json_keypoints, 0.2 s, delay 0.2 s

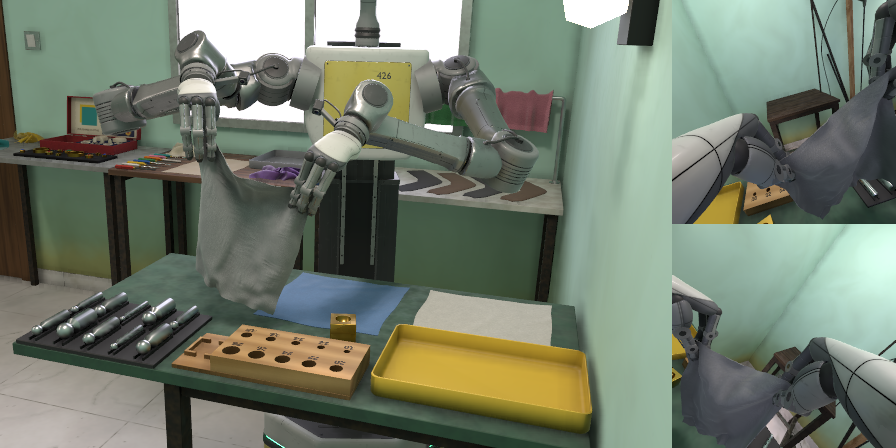R 638 -318 1098, 31 4 -95, 95 10 31, 0, tips 17 43 135, 26 55 136, 6 51 135, -11 51 132. L 675 -151 1021, 8 -42 -91, -96 22 -19, 0, tips 17 -44 136, 25 -54 136, 6 -52 136, -11 -51 132. Base. Camera 1780 -116 1303, -96 3 -28, 2 100 2
{"right": {"points": [601.6, -322.9, 1211.9, 628.8, -319.4, 1094.7, 647.8, -317.5, 1100.9], "thumb": [17.3, 43.3, 134.9], "index": [26.2, 54.7, 135.8], "middle": [6.1, 51.2, 135.2], "ring": [-11.2, 51.5, 131.8]}, "left": {"points": [665.0, -101.2, 1129.4, 665.4, -148.9, 1018.9, 684.5, -153.4, 1022.7], "thumb": [17.3, -43.8, 135.6], "index": [24.9, -54.1, 135.7], "middle": [6.1, -52.5, 135.6], "ring": [-11.0, -51.0, 131.7]}, "base": [0.0, 0.0, 0.000]}

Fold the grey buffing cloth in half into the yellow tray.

{"right": {"points": [606.5, -309.7, 1197.3, 633.9, -312.1, 1080.1, 652.9, -313.8, 1086.3], "thumb": [19.6, 62.7, 127.3], "index": [22.3, 42.4, 131.2], "middle": [5.8, 46.4, 132.6], "ring": [-11.2, 51.8, 131.7]}, "left": {"points": [668.0, -111.0, 1163.5, 684.2, -135.4, 1046.7, 703.1, -139.6, 1051.9], "thumb": [20.3, -65.8, 127.6], "index": [22.0, -42.5, 131.4], "middle": [6.1, -47.0, 133.1]}, "base": [0.0, 0.1, 0.000]}
